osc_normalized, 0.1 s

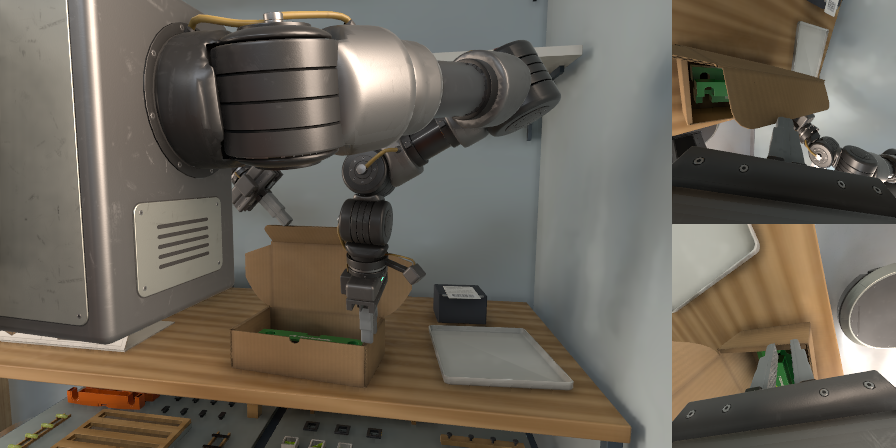R 457 -248 94, 26 3 -97, -97 2 -25, 19. L 535 -55 282, -2 -70 -71, 0 -71 70, 0. Base. Camera -276 -411 365, 95 29 -10, 29 -96 0

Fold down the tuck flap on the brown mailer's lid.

[0.000, 0.000, 0.000, 0.000, 0.000, 0.000, 0.62, -0.007, -0.002, -0.074, 0.060, 0.001, 0.002, 1.00, 0.000, 0.000, 0.000]
